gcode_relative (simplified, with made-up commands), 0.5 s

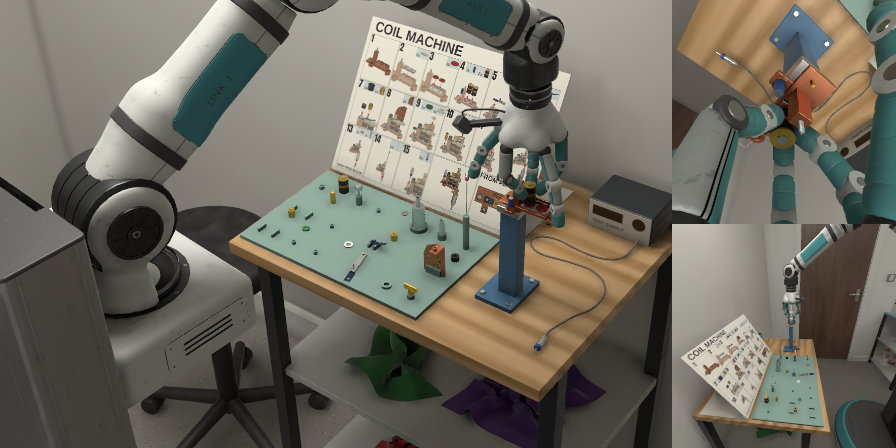R 672 -139 217, 0 -3 -100, 99 -14 1, 12, tips 0 -14 146, 89 -29 145, 8 11 146, -9 12 146, -89 -29 145. Base. Camera -444 -944 1162, 54 60 -59, 71 -70 -6

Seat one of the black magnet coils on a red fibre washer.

G91 G1 X0.3 Y0.1 Z-4.2 A0.0 B0.0 C0.0 S0.5
